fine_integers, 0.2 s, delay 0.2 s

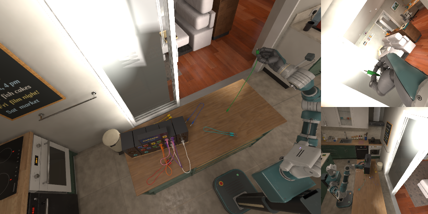R 578 -74 1656, 69 72 5, 73 -69 0, 1, tips 18 35 106, 19 55 108, 6 45 63, -10 43 56, -22 42 51. Base. Camera 167 549 2213, 53 -9 -84, -39 -91 -14
57840,-7365,165583,-16972,-7281,-17751,85,1789,3462,10625,1892,5544,10833,623,4549,6253,-999,4281,5599,-2176,4168,5069,0,0,0

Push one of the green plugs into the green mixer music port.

57840,-7161,165521,-16975,-7290,-17752,0,1893,4060,10310,1968,4839,10406,622,4558,6255,-1007,4242,5604,-2138,4168,5062,-9,-16,-1
